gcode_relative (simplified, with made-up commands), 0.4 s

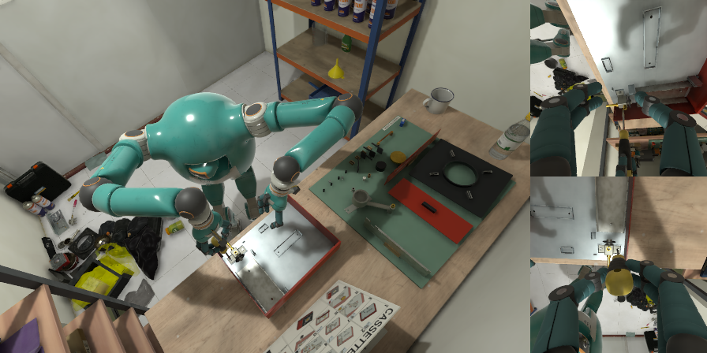R 499 32 198, 6 0 -100, 60 -80 4, 22, tips 0 -21 144, 12 17 145, -12 19 146. L 428 192 142, 11 -35 -93, 96 27 1, 46, tips 0 32 145, 12 -31 147, -12 -31 146. Base. Camera 820 223 972, -56 -1 -83, 17 98 -13

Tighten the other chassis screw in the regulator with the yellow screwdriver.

T1 G91 G1 X2.7 Y-1.0 Z0.1 A0.2 B-0.4 C-50.2 S7.4
T2 G91 G1 X0.0 Y0.0 Z0.0 A0.0 B0.0 C0.0 S45.4
